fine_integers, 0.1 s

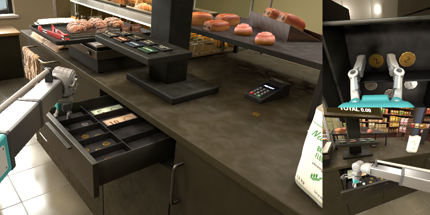R 771 -434 912, 24 3 -97, 14 -99 0, 35. Camera -363 -195 1499, 78 -47 -42, -49 -87 6
77053,-43441,91169,-30931,-2109,-3795,3530

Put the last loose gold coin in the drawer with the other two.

77062,-43445,91446,-30930,-2108,-3810,4246
